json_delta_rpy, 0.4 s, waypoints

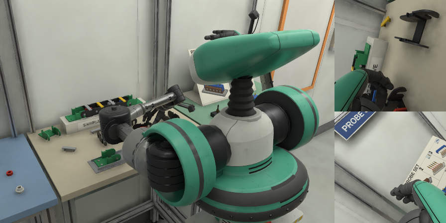R 476 -289 1298, 85 52 -10, 52 -86 -5, 96, tips 15 -12 123, 21 106 124, 4 106 125, -13 107 122, -28 104 102. L 572 -59 920, 17 48 -86, -94 34 1, 71, tips 15 -4 125, 24 -90 125, 6 -90 125, -10 -40 66, -21 -39 59. Base. Camera -386 555 1562, 72 -53 -45, -58 -81 4

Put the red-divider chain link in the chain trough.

{"right": {"position": {"x": 0.0, "y": 0.1, "z": 0.1}}, "left": {"position": {"x": 1.1, "y": 2.9, "z": -5.3}, "grip": 0.75, "thumb": {"thumb_x": 0.1, "thumb_y": -0.2, "thumb_z": 0.0}, "index": {"index_x": 0.0, "index_y": -0.2, "index_z": 0.0}, "middle": {"middle_x": -0.1, "middle_y": 0.5, "middle_z": 0.0}, "ring": {"ring_x": -0.1, "ring_y": -0.1, "ring_z": 0.2}, "little": {"little_x": -0.4, "little_y": 0.1, "little_z": 0.5}}, "base": {"forward": 0.0, "left": 0.1, "turn_left": 0.0}}
